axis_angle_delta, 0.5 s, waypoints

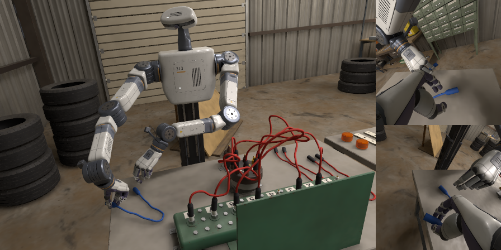R 573 -402 51, 1 -27 -96, -76 63 -18, 13, tips 15 31 125, 23 60 125, 6 59 125, -10 43 56, -22 42 51. L 465 -281 80, -13 -17 -98, -64 77 -5, 32, tips 15 -23 124, 23 -70 126, 7 -71 125, -10 -40 66, -21 -39 59. Base. Camera 1413 -164 674, -92 9 -37, 14 99 -9

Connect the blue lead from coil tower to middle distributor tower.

right position: 0.9 -0.6 0.1; rotation: -0.57 -0.64 0.52 1.7; gripper: 0.0; thumb: 0.2 1.3 -0.4; index: -0.1 -0.6 -0.2; middle: 0.0 -0.7 -0.3; ring: 0.0 0.0 0.0; little: 0.0 0.0 0.0
left position: 2.1 -2.0 -2.2; rotation: -0.71 -0.58 0.40 0.3; thumb: 0.0 0.0 0.0; index: 0.0 0.0 0.0; middle: 0.0 0.0 0.0; ring: 0.0 0.0 0.0; little: 0.0 0.0 -0.1
base: 0.0 0.0 0.0
